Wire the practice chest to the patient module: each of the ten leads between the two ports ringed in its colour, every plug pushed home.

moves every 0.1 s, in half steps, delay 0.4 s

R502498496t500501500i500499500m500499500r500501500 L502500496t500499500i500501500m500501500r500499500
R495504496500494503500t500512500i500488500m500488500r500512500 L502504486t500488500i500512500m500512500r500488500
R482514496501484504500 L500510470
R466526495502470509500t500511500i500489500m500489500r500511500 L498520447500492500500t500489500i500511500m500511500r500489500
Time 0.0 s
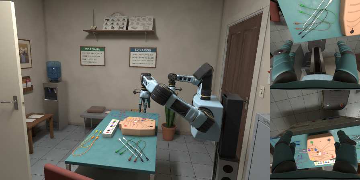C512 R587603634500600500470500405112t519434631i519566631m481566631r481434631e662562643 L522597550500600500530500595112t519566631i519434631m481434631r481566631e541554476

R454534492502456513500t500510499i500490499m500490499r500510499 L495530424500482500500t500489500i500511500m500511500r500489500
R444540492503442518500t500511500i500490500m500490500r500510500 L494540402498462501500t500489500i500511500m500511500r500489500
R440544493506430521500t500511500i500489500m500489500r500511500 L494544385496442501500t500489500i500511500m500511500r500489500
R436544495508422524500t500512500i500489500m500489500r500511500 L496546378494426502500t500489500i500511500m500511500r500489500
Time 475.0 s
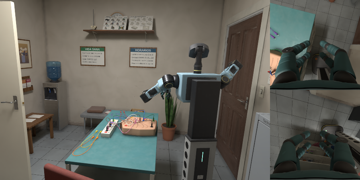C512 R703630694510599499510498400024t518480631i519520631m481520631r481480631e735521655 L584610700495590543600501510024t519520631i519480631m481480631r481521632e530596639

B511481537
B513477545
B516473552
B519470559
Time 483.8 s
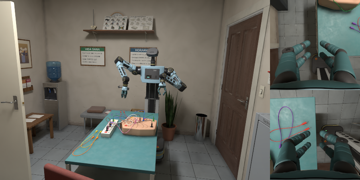C512 R467630781491599503517498598024t518480631i519520631m481520631r481480631e449521827 L579610743493590457401500517024t519520631i519480631m481480631r481521632e651596787

B500479502
B500490501
hold
hold
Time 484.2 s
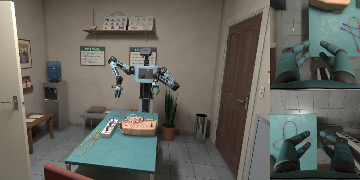C512 R449631782491600503516498599024t518480631i519520631m481520631r481480631e429521828 L563610746494590457401501516024t519520631i519480631m481480631r481521632e631596791

hold
hold
hold
hold
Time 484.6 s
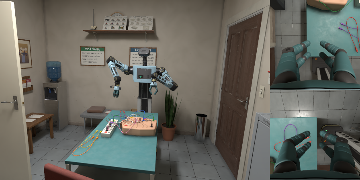C512 R445630783491600503516498599024t518480631i519520631m481520631r481480631e423521828 L558610747494590457401501515024t519520631i519480631m481480631r481521632e626596792

B500494500
B500486500
B500476501
B499467501
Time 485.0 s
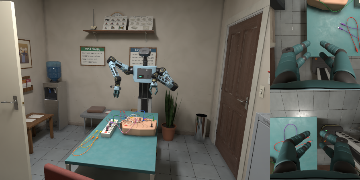C512 R445630783491599503516498599024t518480631i519520631m481520631r481480631e423521828 L558610747494590457401500515024t519520631i519480631m481480631r481521632e626596792

B499459501
B499453500
B500447501
B499442501
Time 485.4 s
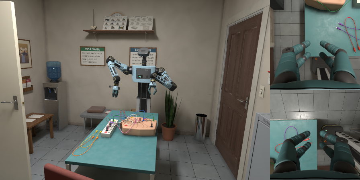C512 R441630783490599503515498599024t518480631i519520631m481520631r481480631e418521829 L555611747493590457401500515024t519520631i519480631m481480631r481521632e621596793

B499439501
B499437501
B499435501
B499435501
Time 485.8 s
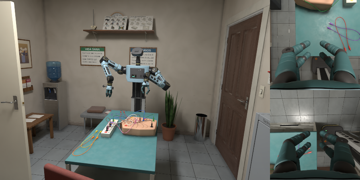C512 R421630787490599503515498599024t518480631i519520631m481520631r481480631e399521832 L534610751494590457401500515024t519520631i519480631m481480631r481521632e602596796

B499437501
B499441501
B499445501
B500451501
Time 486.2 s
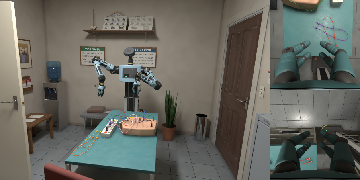C512 R391630791490599503515498599024t518480631i519520631m481520631r481480631e372521836 L505610756494590457401500515024t519520631i519480631m481480631r481521632e575596801

B500457501
B500464501
B499472501
B499482500
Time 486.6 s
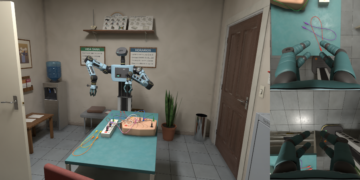C512 R366631795491600503515498599024t518480631i519520631m481520631r481480631e347521840 L480610760494590457401501515024t519520631i519480631m481480631r481521632e550596805

B500491500
B501494501
B502489504
B503479508
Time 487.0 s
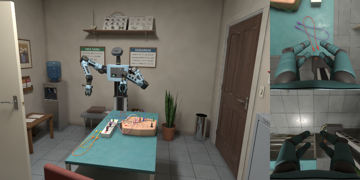C512 R352631797491600503514498599024t518480631i519520631m481520631r481480631e332521842 L466610762495590457401501514024t519520631i519480631m481480631r481521632e535596808

B505468512
B507458515
B508451517
B509445520
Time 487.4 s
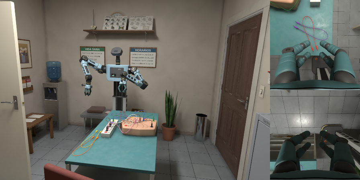C512 R351630796490599503514498599024t518480631i519520631m481520631r481480631e328521841 L465611762494590457401500514024t519520631i519480631m481480631r481521632e531596809

B509441521
B510440522
B510440522
B510442521
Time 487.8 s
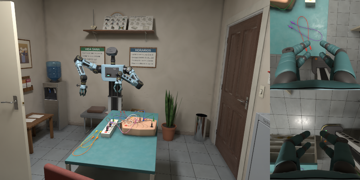C512 R334631791490600503509498600024t518480631i519520631m481520631r481480631e312522836 L449610763496590457400500509024t519520631i519480631m481480631r481521632e516596812

B509446520
B508453517
B506460514
B505470511
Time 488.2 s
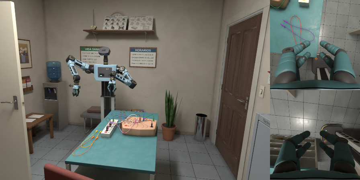C512 R314630783490599502502498600024t518480631i519520631m481520631r481480631e290521827 L431610763499590457400500502024t519520631i519480631m481480631r481521632e495596816

B503480508
B501491504
B503494504
B509490509
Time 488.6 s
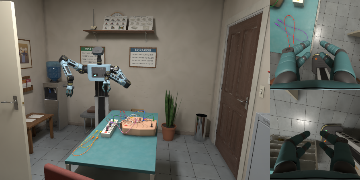C512 R299631777490600502498498600024t518480631i519520631m481520631r481480631e271521818 L417610761502590457400501498024t519520631i519480631m481480631r481521632e477596818

B518481518
B525472526
B532465533
B538459538
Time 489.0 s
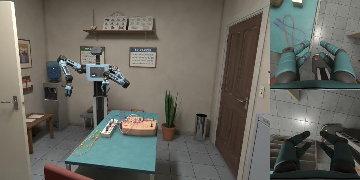C512 R297630774490599501496499600024t518480631i519520631m481520631r481480631e267521815 L415610761502590457400500496024t519520631i519480631m481480631r481521632e473596819

B542455543
B545452546
B546452547
B545452546
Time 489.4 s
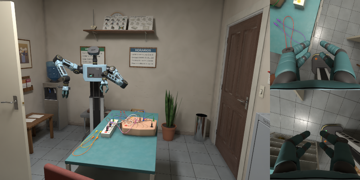C512 R293630756490600500488498599024t518480631i519520631m481520631r481480631e260522797 L412610752506590457401500488024t519520631i519480631m481480631r481521632e465596815

B542454543
B539458540
B534464535
B528470529
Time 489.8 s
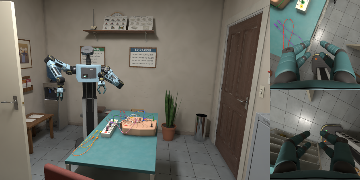C512 R290630729490599499476498597024t518480631i519520631m481520631r481480631e253522763 L409610740511590458403500476024t519520631i519480631m481480631r481521632e453596808

B520478521
B512486513
hold
hold
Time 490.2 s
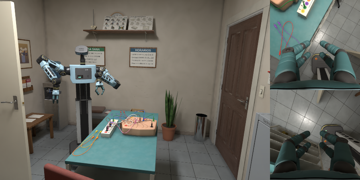C512 R290631702490600498465498594024t518480631i519520631m481520631r481480631e249521731 L406610727516590460407501464024t519520631i519480631m481480631r481521632e443596800

hold
hold
hold
hold
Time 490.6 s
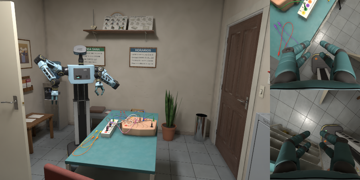C512 R292631692490600498461498592024t518480631i519520631m481520631r481480631e249521720 L407611722518590461408501460024t519520631i519480631m481480631r481521632e440596797

hold
hold
hold
hold
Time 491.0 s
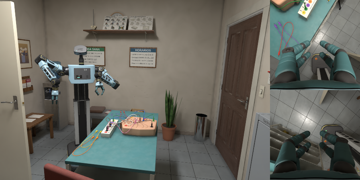C512 R292630693490599498461498592024t518480631i519520631m481520631r481480631e249522720 L407611723517590460408500461024t519520631i519480631m481480631r481521632e440596797

hold
R498500501500502500500 L502500503
R497504502499510496500 L511506514
R495510504498518494500 L522510526500502500500
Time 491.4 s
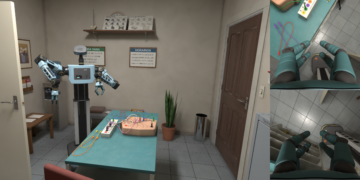C512 R292630693490599498461498592024t518480631i519520631m481520631r481480631e249521720 L407610723517590460408500461024t519520631i519480631m481480631r481521632e440596797

R495516506497532490500 L528514534504514495500
R495522506496544485500 L528516534509528488500
R493526508498556481500 L520516527513546480500
R490528507499566478500 L513512520518560474500
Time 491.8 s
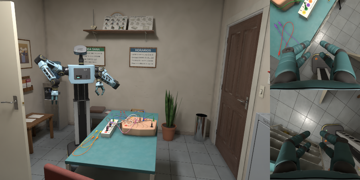C512 R291631693491600498464499593024t518480631i519520631m481520631r481480631e249522720 L408611724517590460408500461024t519520631i519480631m481480631r481521632e440596798

R490530507502572476500 L508510517520570473500
R492530509504574475500 L503510518522574473500
R494530509506574475500 L503512520522576473500
R497528510509574476500 L503510520522576473500
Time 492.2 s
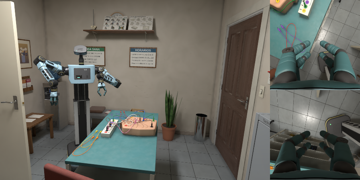C512 R291634694499600498486502599024t518480631i519520631m481520631r481480631e245524721 L412614729517591462404507475024t519520631i519480631m481480631r481521632e445594806

R499528508512570476500 L504510522521578474500
R500526507513564478500 L504510522522578476500
R499524506513556480500 L504512522520578477500
R498520504511546484500 L505512524522578479500
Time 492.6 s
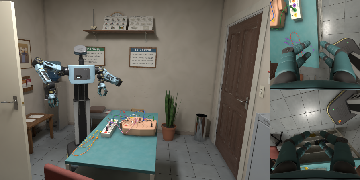C512 R290641695514599497536497593024t518480631i519520631m481520631r481480631e238529723 L413616732517593467407526526024t519520631i519480631m481480631r481521632e448589808

R500518503510536487500 L506510525520578480500
R500514503507526490500 L509510526520578480500e515468514
R500508503505516494500 L509508526520578480500e515468514
L510508527521580482500e511474514
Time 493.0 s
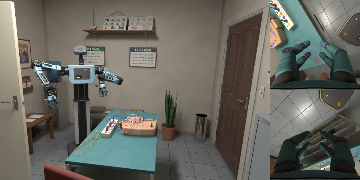C512 R290646696526596497568483572024t518480631i519520631m481520631r481480631e233535726 L414618736516594471435532569024t519520631i519480631m481480631r481521632e451585810

R500500503500502500500 L510508527520580483500
L513508528521580484500
L515508526519580486500
L516506525519580486500
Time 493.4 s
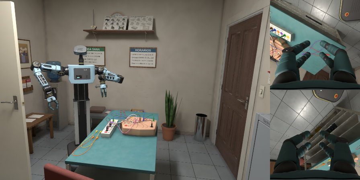C512 R290648696532595497577476560024t518480631i519520631m481520631r481480631e231539727 L415620740515596476480527594024t519520631i519480631m481480631r481521632e453580812

L519506526519580486500
L519506526519580486500
L521506524519580488500
L522504523518582491500
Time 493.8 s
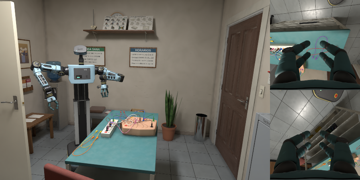C512 R290648696531595497577476559024t518480631i519520631m481520631r481480631e231539727 L417622744513597481530515594024t519520631i519480631m481480631r481521632e455576816

L524504522518582491500
L526502521518582491500
L526504518518582491500
L525504516517582492500
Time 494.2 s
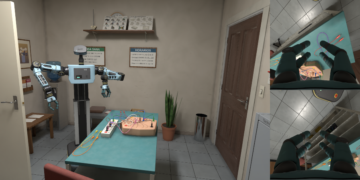C512 R290648696531595497577476559024t518480631i519520631m481520631r481480631e231539727 L421623749513598486572501569024t519520631i519480631m481480631r481521632e456572820

L525504516518582494500
L526502515516582495500
L528502514518582497500
L527504512516582498500
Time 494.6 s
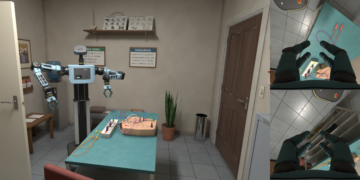C512 R290648696531595497577476559024t518480631i519520631m481520631r481480631e231539727 L425623752512599490595492531024t519520631i519480631m481480631r481521632e457569824

L528504511516582498500
L527504510514582499500
L526504508514578499500
L523506508513574500500
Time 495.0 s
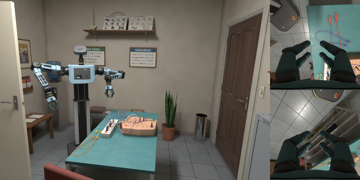C512 R290648696531595497577476559024t518480631i519520631m481520631r481480631e231539727 L430624754510599496596489474024t519520631i519480631m481480631r481521632e457567826

L520506507513564500500
L519504508511554502500
L513504508508542501500
L510504507506532501500
